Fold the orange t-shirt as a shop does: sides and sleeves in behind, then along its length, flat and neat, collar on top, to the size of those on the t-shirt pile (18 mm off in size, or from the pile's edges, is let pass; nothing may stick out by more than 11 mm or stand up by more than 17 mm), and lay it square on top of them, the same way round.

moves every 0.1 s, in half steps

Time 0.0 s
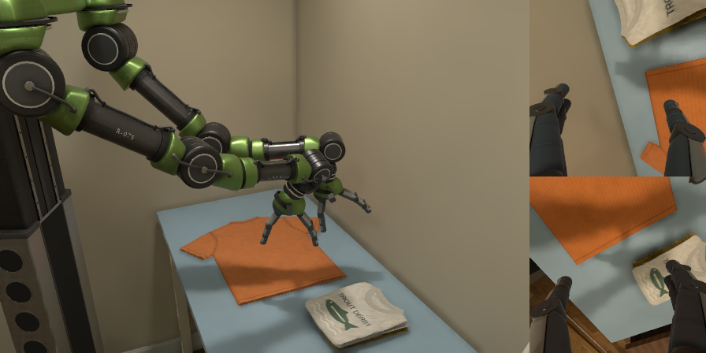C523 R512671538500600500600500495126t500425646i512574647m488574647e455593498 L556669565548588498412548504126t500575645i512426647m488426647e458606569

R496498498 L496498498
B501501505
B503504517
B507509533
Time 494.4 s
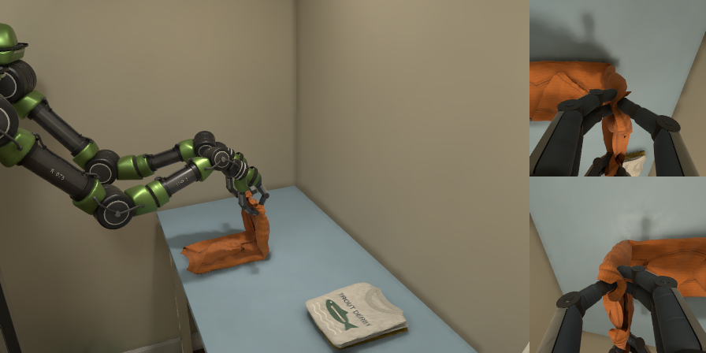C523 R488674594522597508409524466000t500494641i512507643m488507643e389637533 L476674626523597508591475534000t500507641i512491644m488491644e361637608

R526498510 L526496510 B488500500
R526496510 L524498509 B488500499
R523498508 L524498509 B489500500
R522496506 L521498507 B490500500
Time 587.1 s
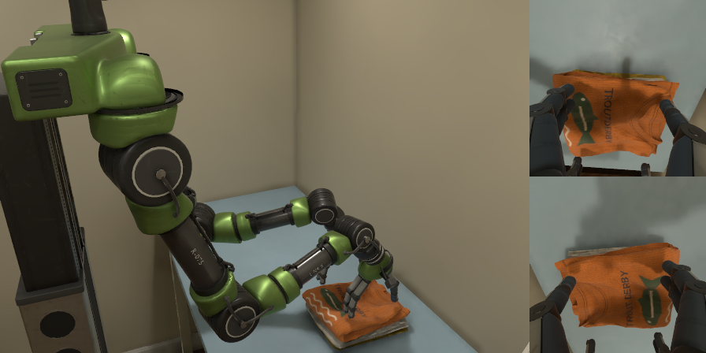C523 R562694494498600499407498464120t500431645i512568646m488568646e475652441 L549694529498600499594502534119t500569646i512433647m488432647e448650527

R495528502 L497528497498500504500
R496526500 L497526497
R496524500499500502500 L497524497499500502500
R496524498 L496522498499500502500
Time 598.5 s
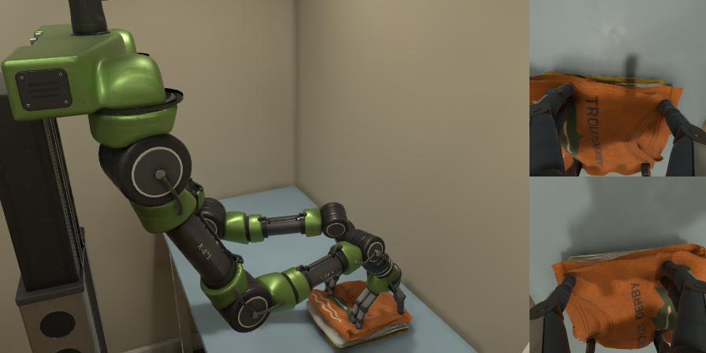C523 R569705496496600499407496465120t500431646i512568646m488568646e481649445 L556706531496600498594504534120t500569646i512432646m488432647e455647527

hold
Rt500500499
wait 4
R500498500
R500494500 L497494501
R498488499 L497488501t500499500
R498482499501498498500 L498482499
R496478498 L498478499
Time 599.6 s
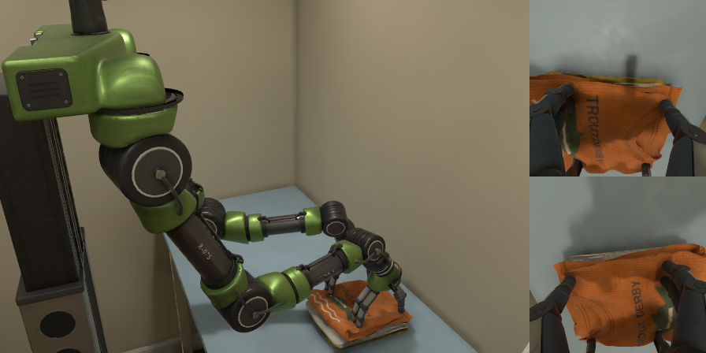C523 R569704496496600499407496465120t500431645i512568646m488568646e481649445 L556704531496600498594504534119t500568646i512432646m488432647e454647527

R496476498 L498474499
R496472498 L498472499t500501500
R496472498 L496470498i500499501m500499500
R495470497499500497500 L496470498501500498500
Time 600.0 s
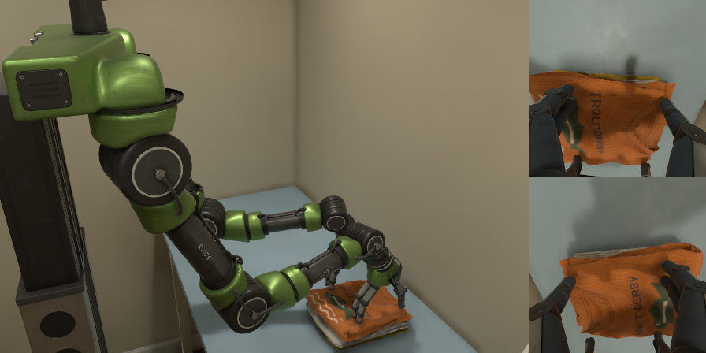C523 R569700496496600499407496464120t500431645i512568646m488568647e481649444 L556700531496600498594504534120t500569646i512432646m488432647e454647527

R495470497t500499500i500501500m500501500 L494470499t500501500
R491470496 L490470498
R488470492501500498500t500498500i500502500m500502500 L486470498501500498500t500502500i500499500m500499500
R483472490 L482470496t500501500
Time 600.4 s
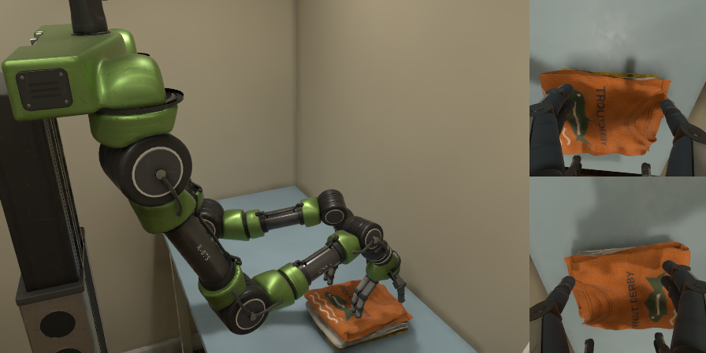C523 R568695496498600499407498464122t500430645i512569646m488569646e480649444 L554695531497600499594503534122t500570645i512431647m488431647e453648527

R479472488501500498500t500498500i500502500m500502500 L478470496501500498500t500502500i500497500m500498500
R478470485501500498500 L474470495501500498500i500498500m500498500
R476470485502500496500t500498500i500502500m500502500 L474470495502500496500t500502500i500498500m500497500
R474472484 L474472495
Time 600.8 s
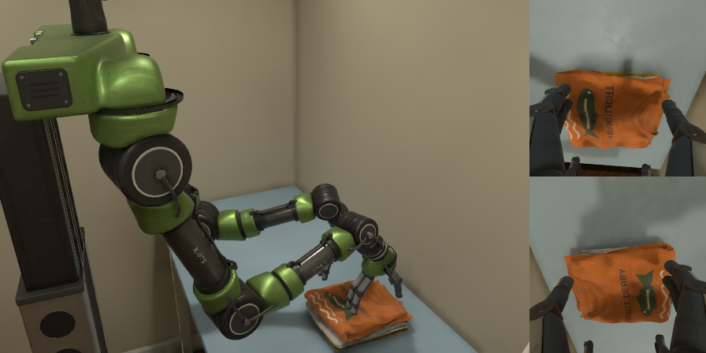C523 R564690493499600500407499464126t500428645i512571646m488571646e476651442 L551690530498600499594502534126t500573645i512428647m488428646e450649527

R476474485t500498500i500502500m500502500 L474476495t500502500i500499500
R481480489 L478480496501500498500t500501500
R488486492 L484488497
hold
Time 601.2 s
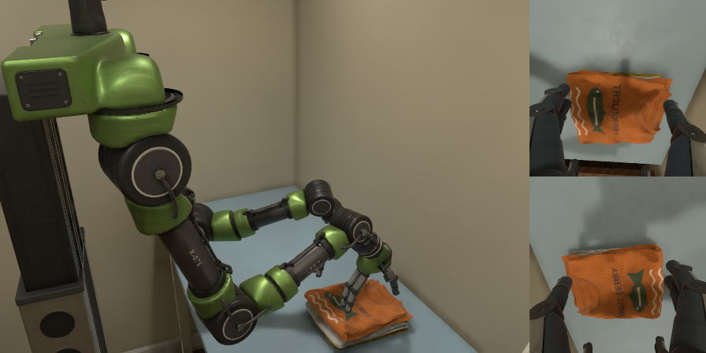C523 R561687491500600500407500464126t500426645i512574646m488573646e474652440 L547687529500600500594500534126t500574645i512427647m488427646e446651527

R496496498 L496496498
hold
R498498499501500498500
hold
hold
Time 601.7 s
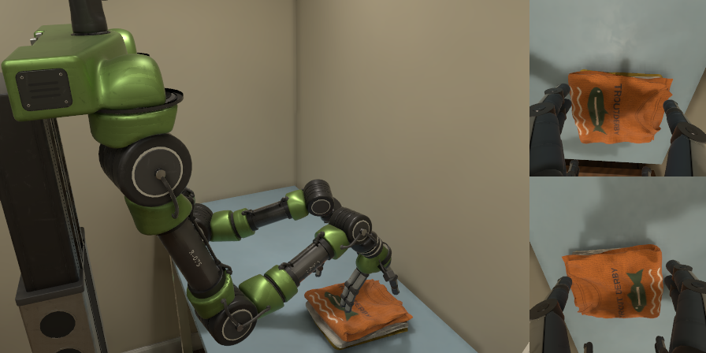C523 R561686491501600500407501464126t500426645i512574646m488574646e473652440 L547686529500600500594500534126t500574645i512427647m488427647e446651527

hold
R499500502t500502500i500498500m500498500 L502498501t500499500i500501500m500501500
R503500503t500504500i500496500m500496500 L504500502501500498500t500496500i500503500m500504500
R508500506502500496500t500507502i500494502m500495502 L511500505502500496500t500494502i500504501m500505501
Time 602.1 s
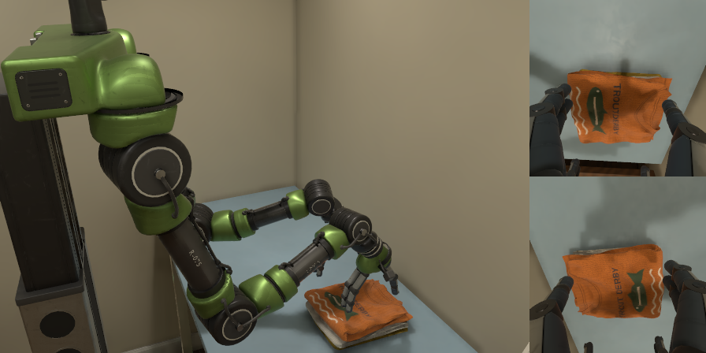C523 R561687492501600500407501464125t500429645i512571646m488570646e474652440 L548686529500600500594500534125t500572646i512429647m488430647e447651527

R515500507503500495500t500503500i500497500m500497500 L515502507503500495500t500497500i500502500m500503500
R522502510502500492500t500505501i500496501m500496501 L523502508503500493500t500496500i500504500m500504500
R525504512502500490500t500513503i500490502m500489502 L525504507504500491500
R526506514502500490500t500504499i500496499m500496499 L529504509504500491500t500496499i500503499m500504499
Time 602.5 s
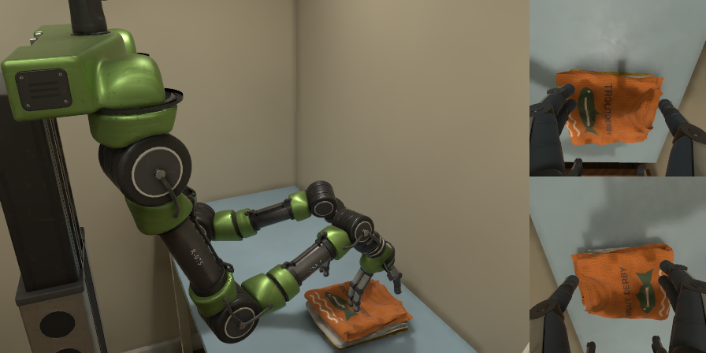C523 R565687493505600501407505464108t500438648i512563648m488563648e475652441 L552687531504600502594495534116t500567646i512434647m488434647e448650527

R526506514504500491500i500498499m500494499 L529506509503500488500t500496500i500503500m500504500
R525506514504500491500t500499498i500499499m500500499 L527506508503500488500t500496500i500504500m500504500
R523508513504500491500t500503499i500497499m500497499 L525508507505500489500t500495500i500508500m500505500
R521508512504500491500t500505500i500496500m500496500 L523506506504500491500i500509500m500505500
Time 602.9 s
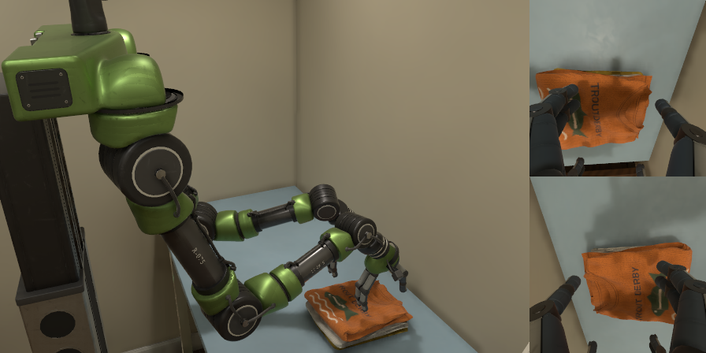C523 R570689496510599503407511464104t500439645i512560647m488560647e476651442 L557689532510599504593489534105t500562646i512440647m488440647e449650527

R519508511504500491500t500505500i500493500m500492500 L522508506504500491500t500492500m500508500
R515508509504500491500t500505500i500495500m500495500 L517508506502500490500t500496500i500504500m500505500
R514510509503500493500t500505500i500492500m500496500 L514510504503500493500t500492500i500504500m500505500
R510510507502500492500t500505500i500495500m500496500 L511510505503500493500t500496500i500504500m500505500
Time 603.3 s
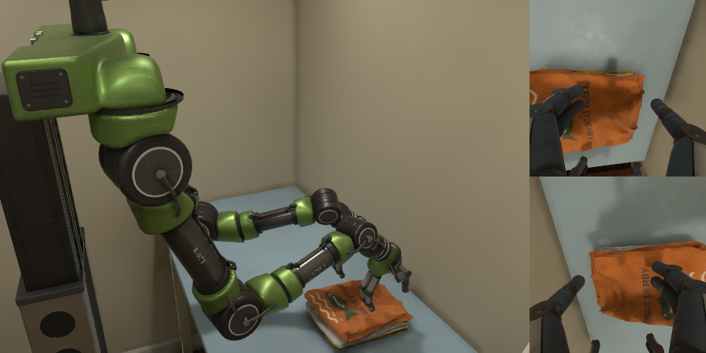C523 R573691497515599505408516464091t500445645i512553647m488554647e476651442 L560690533515599506593484534091t500554646i512446647m488446647e450649527

R508510506502500492500t500505500i500492500m500495500 L510510502503500493500t500492500i500508500m500509500
R507512503503500493500t500505500i500495500 L508512502502500492500t500496500i500504500m500505500
R507514503503500493500t500509500i500495500m500492500 L506514501502500492500t500492500i500508500m500505500
R507514503504500491500t500505500i500495500m500495500 L506516501502500492500t500495500i500505500m500505500
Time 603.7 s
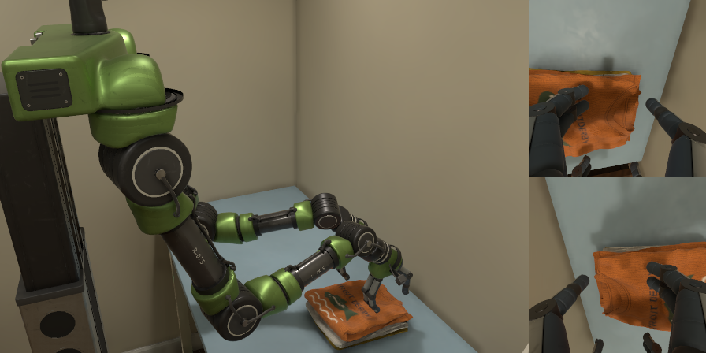C523 R575693498519598507409520465077t500453645i512547647m488547647e476651442 L562693534519598507592480534077t500547646i512453647m488453647e449650527

R505516504t500505500i500495500m500492500 L506516501503500493500t500496500i500508500m500505500
R503518503503500493500t500505500i500495500m500495500 L506516501503500493500t500495500i500505500m500505500
R503518503503500495500t500505500i500495500m500495500 L504518500503500493500i500505500m500505500
R502518501503500495500t500505500i500495500m500495500 L502518501t500495500i500505500m500505500
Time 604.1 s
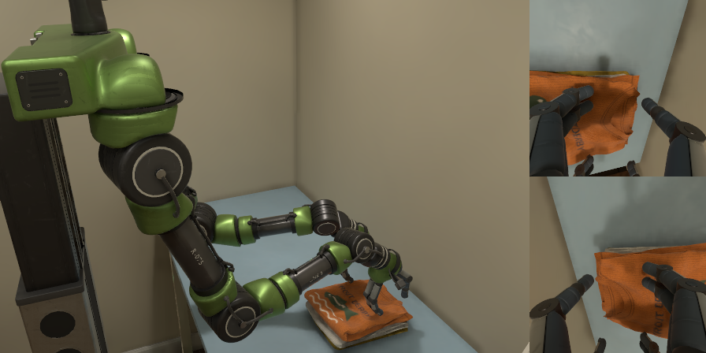C523 R576696499523597508410524465066t500458645i512541647m488541647e475652441 L564696534523597509591475533066t500542646i512459647m488459647e448650526

R500518500t500505500i500495500m500495500 L500518500502500496500t500495500i500505500m500505500
R498520499t500505500i500495500m500495500 L500518500t500495500i500505500m500505500
R498520499t500505500i500495500m500495500 L498520499t500495500i500505500m500505500
R498518499i500497500m500497500 L498520499i500502500m500502500
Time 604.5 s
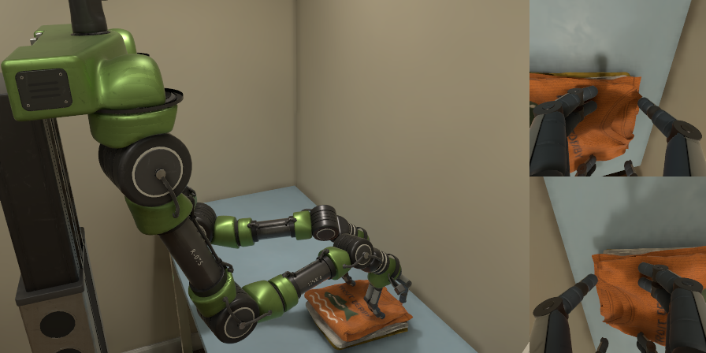C523 R576699499524597509410525465055t500463645i512536647m488535647e474652441 L564699534524597509591474533055t500537646i512465647m488464647e448650526

R498518499t500511498i500492499m500492499 L496520500t500490498i500508499m500507499
R496518498t500503500i500498500m500498500 L496518500t500497500i500502500m500502500
R496516500t500508499i500493499m500493499 L496514500t500492498i500507499m500507499
R496510500t500496501i500501500m500502500 L496510498t500503500i500498500m500499500
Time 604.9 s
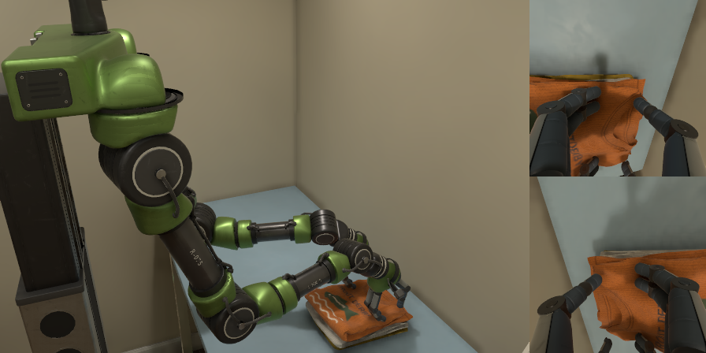C523 R576703499524597509410525465043t500470645i512531646m488530646e474652441 L563702534524597509591474533043t500530645i512470646m488469646e447650526

R496506500 L496508498i500498500m500499500
R498502499 Lt500505501
hold
R498500499
hold
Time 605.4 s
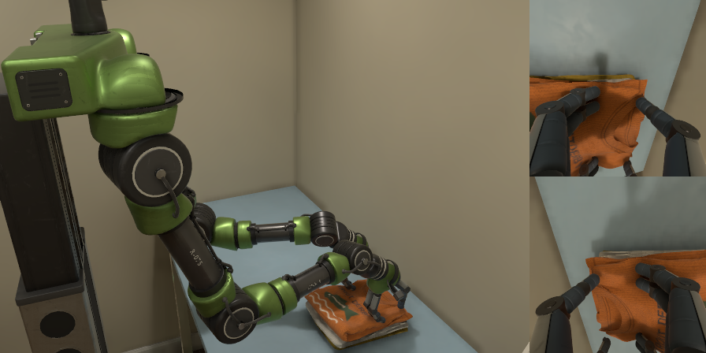C523 R576703499524597509410525465049t500466646i512532646m488532646e474652441 L563703534524597509591474533050t500534645i512467646m488467646e447650526

Lm500499501
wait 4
R500500500 L500500500
hold
L500502500
R498500499
hold
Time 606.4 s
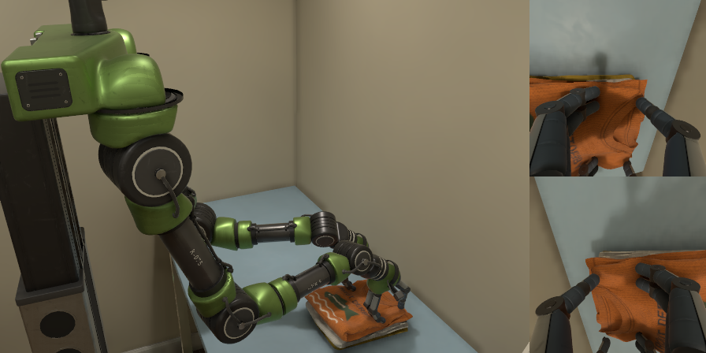C523 R576704499524597509410525465050t500466646i512532646m488533646e474652441 L564704534524597509591474533050t500534645i512467646m488467647e448650526

R498502499m500501501
L499500502
R502500501
R502500501 L502500501
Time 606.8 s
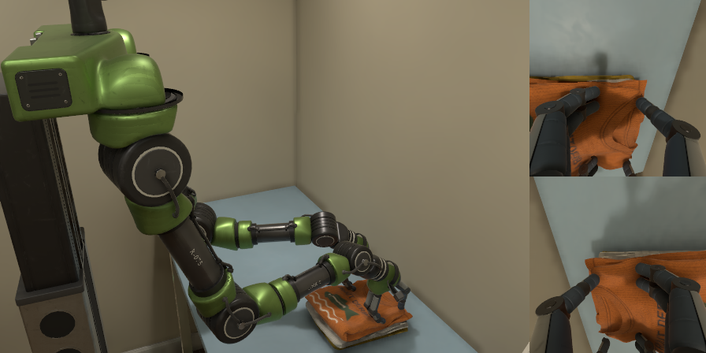C523 R576704499524597509410525465050t500466646i512532646m488533647e474652441 L564704534524597509591474533050t500534645i512467646m488467647e448650526

R504500502 L502500501m500499499
R504502502 L504500502
R504500502 L504500502
R504500502 L505500503
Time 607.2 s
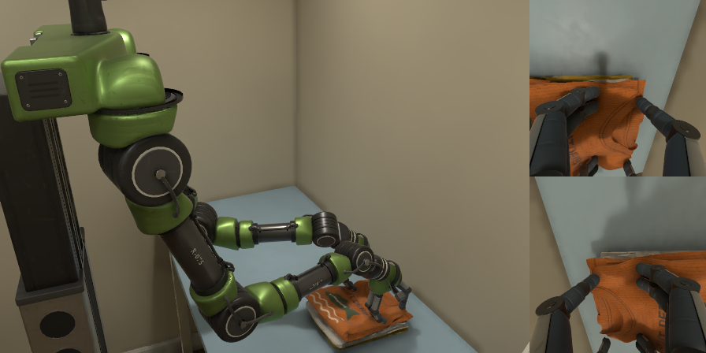C523 R577704499524597509410525465050t500466646i512533646m488533647e475651441 L564704534524597509591474533051t500534645i512467646m488466646e448650527

R505500503i500501501 L505500503
R505500503 L505498503m500501500
R505498503m500500499 L505498503m500501501
R505498503 L505500503
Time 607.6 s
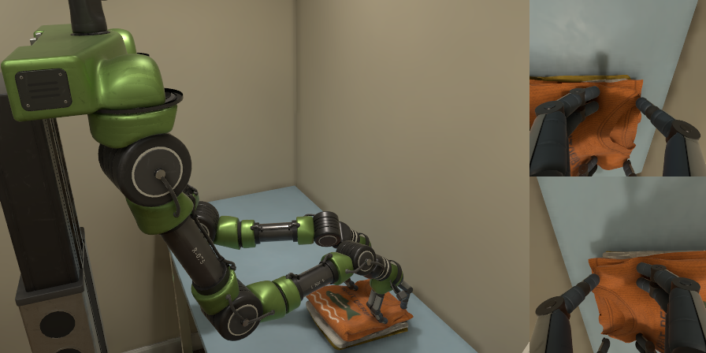C523 R578704500524597509410525465051t500466646i512534647m488533647e476651442 L566704535524597509591474533051t500534645i512467646m488466646e450649527

R505498503i500499500 L505500503
R505500503 L504500502
R504500502 L504498502m500501500
R504500502 L505500503
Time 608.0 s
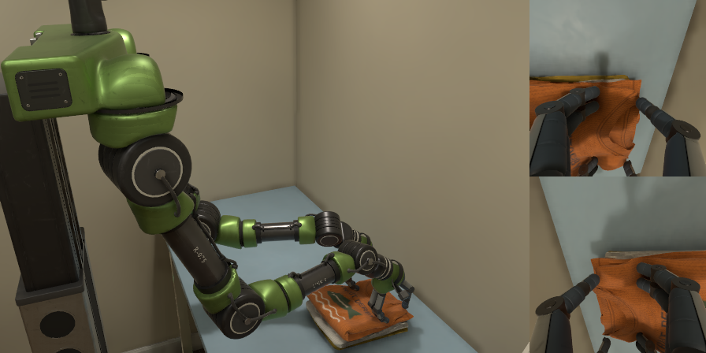C523 R579704500524597509410525465051t500466646i512534647m488533646e477651442 L567704535524597509591474533051t500534645i512467646m488466647e451649527

R504500502i500498499 L505500503
R505500503 L505500503m500502500
R505500503 L505498503
R505500503m500500501 L505498503
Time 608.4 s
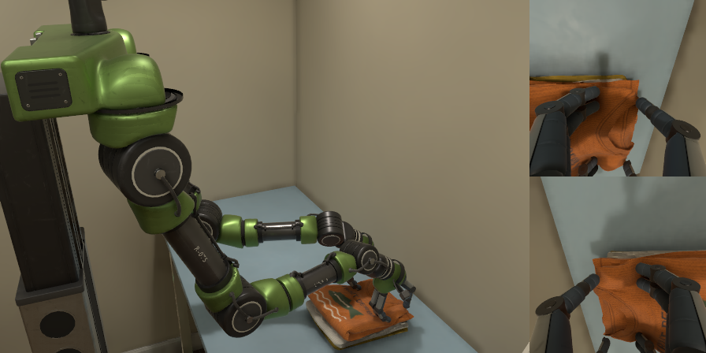C523 R580704501524597509410525465050t500466646i512533646m488534646e478650443 L568704536524597509591474533050t500534645i512467646m488467647e452648527

L504500502
R504498502m500499501 L504500502
hold
R502500501 L502500501
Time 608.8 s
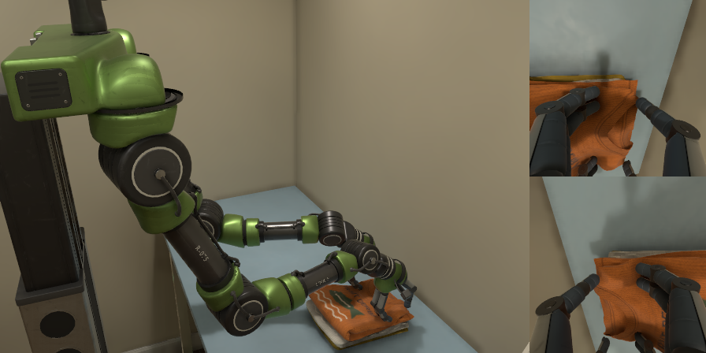C523 R581704501524597509410525465050t500466646i512533646m488533647e479650443 L569704536524597509591474533050t500534645i512467646m488467647e453648527

Rm500499500
R500500500i500500501
hold
Rm500499499 Lm500500499
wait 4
Ri500500499
Rm500501500 Lm500499501
hold
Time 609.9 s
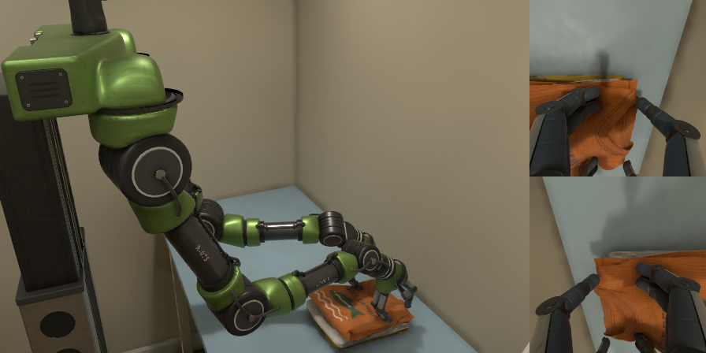C523 R581705501524597509410525465050t500466646i512533646m488533646e479650444 L569704536524597509591474533051t500534645i512467646m488466647e453648527

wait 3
Rm500500501 Lm500501500
hold
Ri500500501
hold
hold
Ri500499500
hold
R500500500 L498500499
R500502500m500500499 L498502499
L500504500
R498502499
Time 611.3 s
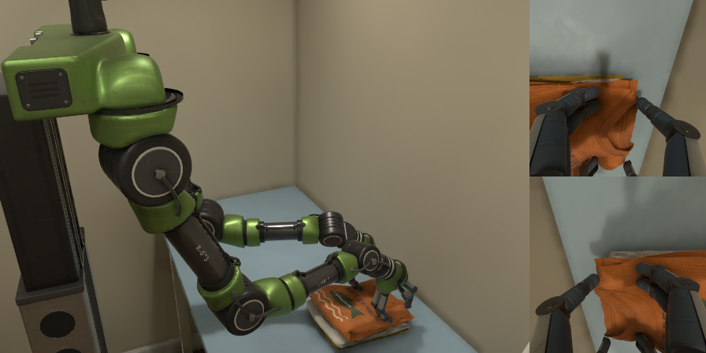C523 R582705501524597509410525465050t500466646i512533647m488533646e479650444 L569705536524597509591474533050t500534645i512467646m488467647e453648527

hold
R500502500i500499499 L499500502
R502502501 L501500503
R504500502 L504500502
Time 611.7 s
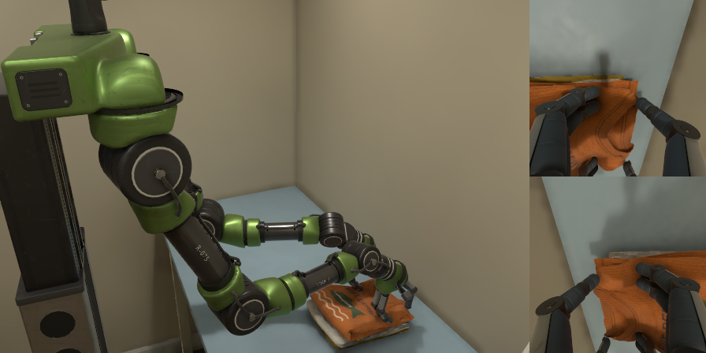C523 R582705501524597509410525465050t500466646i512533646m488533646e480649444 L569705536524597509591474533050t500534645i512467646m488467647e453648527

R504500502 L504500502
R504500502 L505500503
R505502503m500500501 L505500503m500501499
R505500503 L505500503
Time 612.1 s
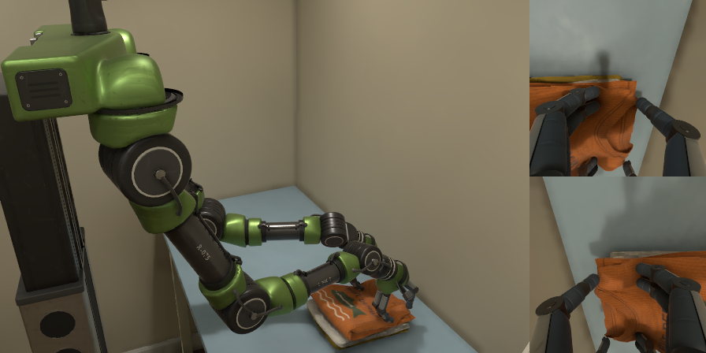C523 R583706501524597509410525465050t500466646i512533646m488534646e480649444 L570706536524597509591474533050t500534645i512467646m488467647e455647527

R505500503i500500501m500499501 L504500502
R505500503 L504500502
R505500503 L505500503
R505500503m500499500 L505500503
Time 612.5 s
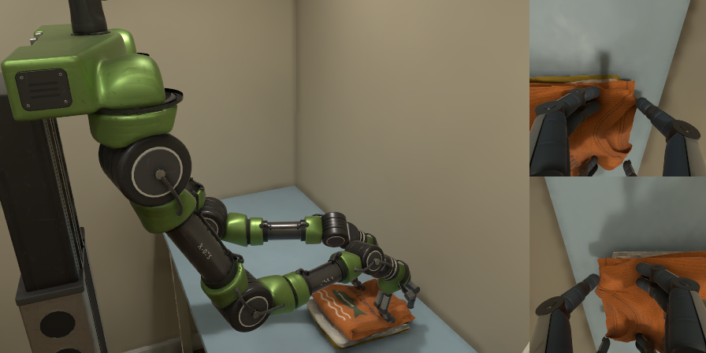C523 R584706502524597509410525465050t500466646i512533647m488533647e482648445 L571706537524597509591474533050t500534645i512467646m488467646e456647527

R505500503 L505502503m500500501
R505500503 L505500503
R506500501m500499499 L505500503
R504500500 L505498503
